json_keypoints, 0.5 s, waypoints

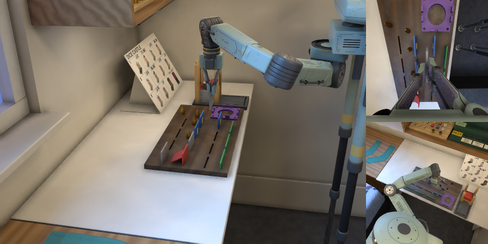R 649 63 184, 0 -2 -100, -100 2 0, 4. Base. Camera 410 1566 770, 21 -88 -43, -98 -22 -3
{"arm": {"points": [649.4, 65.3, 304.4, 661.1, 63.0, 184.4, 637.2, 63.4, 184.4]}, "base": [0.0, 0.0, 0.000]}

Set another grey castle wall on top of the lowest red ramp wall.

{"arm": {"points": [708.9, -79.7, 406.7, 718.8, -85.8, 286.9, 698.8, -85.6, 286.9]}, "base": [-0.1, 0.0, 0.000]}
